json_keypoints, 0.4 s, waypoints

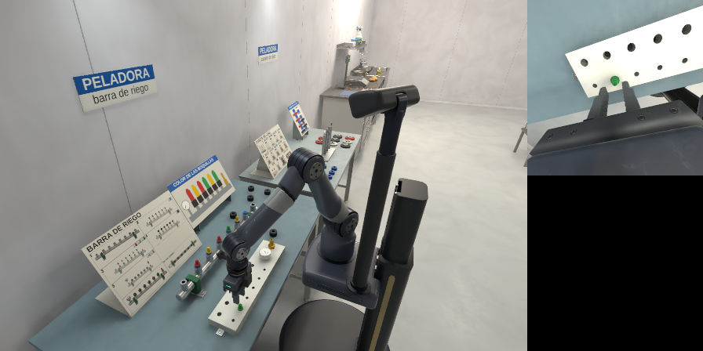R 305 412 91, 1 1 -100, 0 -100 -1, 28. Base. Camera -69 985 925, 38 -80 -47, -90 -43 -1
{"arm": {"points": [304.5, 411.7, 211.3, 305.3, 436.2, 91.5, 305.3, 388.5, 91.2]}, "base": [0.0, 0.0, 0.000]}

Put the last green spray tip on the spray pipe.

{"arm": {"points": [301.7, 413.5, 197.3, 302.1, 438.4, 77.5, 302.1, 390.6, 77.1]}}
